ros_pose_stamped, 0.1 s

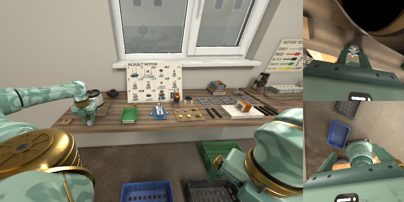R 411 13 123, 1 0 -100, 0 -100 0, 110. L 228 661 15, -2 0 -100, 86 -51 -2, 33. Base. Head 50 32. Camera 198 69 454, 54 65 -53, 77 -64 0
right_pose: {position: {x: 0.4108, y: 0.0126, z: 0.1227}, orientation: {x: -1.000, y: -0.001, z: -0.004, w: 0.000}}
right_gripper: {position: 0.1100}
left_pose: {position: {x: 0.2276, y: 0.6613, z: 0.0145}, orientation: {x: -0.868, y: -0.496, z: 0.009, w: 0.007}}
left_gripper: {position: 0.0329}
base: {forward: 0.0000, left: 0.0000, turn_left: 0.000}
head: {pan: 0.873, tilt: 0.558}

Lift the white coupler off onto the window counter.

right_pose: {position: {x: 0.4107, y: 0.0126, z: 0.1227}, orientation: {x: -1.000, y: -0.001, z: -0.005, w: 0.000}}
left_pose: {position: {x: 0.2276, y: 0.6610, z: 0.0129}, orientation: {x: -0.868, y: -0.497, z: 0.009, w: 0.006}}
left_gripper: {position: 0.0230}
base: {forward: 0.0000, left: -0.0001, turn_left: 0.000}
